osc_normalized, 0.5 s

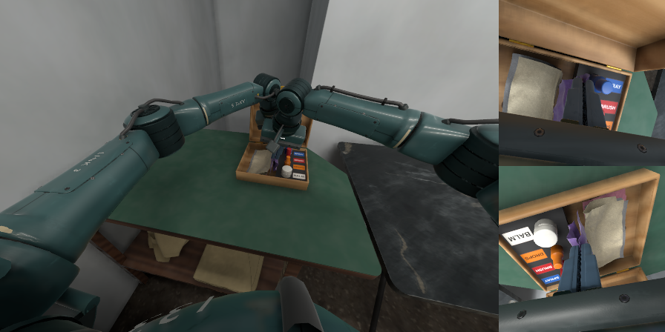R 556 31 100, 31 12 -94, -1 99 12, 2. L 676 33 98, 37 -22 -90, 1 -97 24, 2. Base. Head 13 39. Camera 113 19 405, 76 17 -63, 22 -98 0

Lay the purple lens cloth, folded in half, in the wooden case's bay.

[-0.001, 0.108, -0.060, 0.000, 0.000, 0.000, 0.95, -0.003, 0.111, -0.062, 0.000, 0.000, 0.000, 0.95, 0.000, 0.000, 0.000, 0.000, 0.000]
